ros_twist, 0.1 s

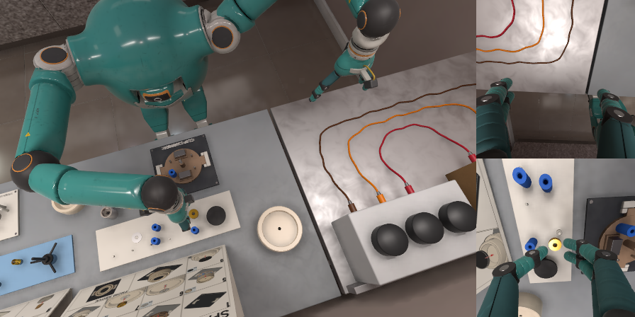R 551 -15 73, -2 1 -100, -100 0 2, 23, tips 0 -21 145, 12 20 146, -12 20 147. L 388 483 207, 0 0 -100, 0 -100 0, 126, tips 0 75 145, 12 -74 147, -12 -74 147. Base. Camera 734 107 840, -35 8 -93, 29 96 -3

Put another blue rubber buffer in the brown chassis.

right_twist: {linear: {x: 0.139, y: 0.017, z: -0.035}, angular: {x: 0.00, y: 0.00, z: 0.00}}
right_gripper: {position: 0.023}
right_thumb: {thumb_x: 0.000, thumb_y: 0.000, thumb_z: 0.000}
right_index: {index_x: 0.000, index_y: 0.000, index_z: 0.000}
right_middle: {middle_x: 0.000, middle_y: 0.000, middle_z: 0.000}
left_twist: {linear: {x: 0.000, y: 0.000, z: 0.000}, angular: {x: 0.00, y: 0.00, z: 0.00}}
left_gripper: {position: 0.126}
left_thumb: {thumb_x: 0.000, thumb_y: 0.000, thumb_z: 0.000}
left_index: {index_x: 0.000, index_y: 0.000, index_z: 0.000}
left_middle: {middle_x: 0.000, middle_y: 0.000, middle_z: 0.000}
cmd_vel: {linear: {x: 0.000, y: 0.000}, angular: {z: 0.00}}
